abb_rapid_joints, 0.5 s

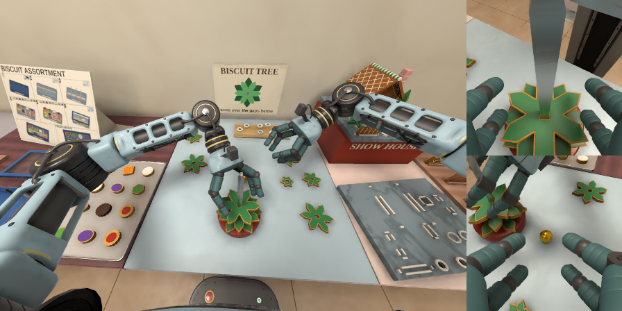R joints 97 51 -97 89 -34 75 -171, 465 -104 128, -27 75 -60, 94 34 0, 35, tips 19 -26 131, 19 25 131, -19 26 131, -19 -25 131. L joints 77 31 -76 100 -49 89 -168, 315 -4 102, -67 -41 -62, -52 85 0, 78, tips 19 47 131, 19 -47 131, -19 -47 131, -19 47 131. Torso joints 579. Base. Head 3 47. Camera 133 3 459, 68 4 -73, 5 -100 0
T_ROB_R: MoveAbsJ [97.0,51.0,-96.9,88.9,-33.9,75.0,-170.5], vmax, fine, tool0;
T_ROB_R: g_MoveTo 34.9;
T_ROB_R: Set_thumb [18.6,-25.7,131.1];
T_ROB_R: Set_index [18.6,25.4,131.2];
T_ROB_R: Set_middle [-18.6,25.8,131.1];
T_ROB_R: Set_ring [-18.6,-25.1,130.5];
T_ROB_L: MoveAbsJ [76.8,30.8,-75.8,99.7,-49.4,89.1,-168.0], vmax, fine, tool0;
T_ROB_L: g_MoveTo 78.2;
T_ROB_L: Set_thumb [18.6,47.2,131.2];
T_ROB_L: Set_index [18.6,-47.2,130.9];
T_ROB_L: Set_middle [-18.6,-46.8,130.9];
T_ROB_L: Set_ring [-18.6,46.7,131.1];
Set_torso [579.3];
Set_base [0.0,0.0,0.0];
Set_head [3.0,47.0];

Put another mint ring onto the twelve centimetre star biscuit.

T_ROB_R: MoveAbsJ [97.0,51.0,-96.9,89.0,-33.9,75.0,-170.5], vmax, fine, tool0;
T_ROB_R: g_MoveTo 35.0;
T_ROB_R: Set_thumb [18.6,-25.6,131.1];
T_ROB_R: Set_index [18.6,25.5,131.1];
T_ROB_R: Set_middle [-18.6,25.4,130.6];
T_ROB_R: Set_ring [-18.6,-24.5,130.3];
T_ROB_L: MoveAbsJ [78.3,29.0,-70.0,78.5,-50.9,97.3,-171.1], vmax, fine, tool0;
T_ROB_L: g_MoveTo 111.7;
T_ROB_L: Set_thumb [18.6,63.6,131.3];
T_ROB_L: Set_index [18.6,-66.2,131.0];
T_ROB_L: Set_middle [-18.6,-65.8,130.9];
T_ROB_L: Set_ring [-18.6,65.8,131.2];
Set_base [-0.1,0.0,0.0];
Set_head [3.1,47.0];
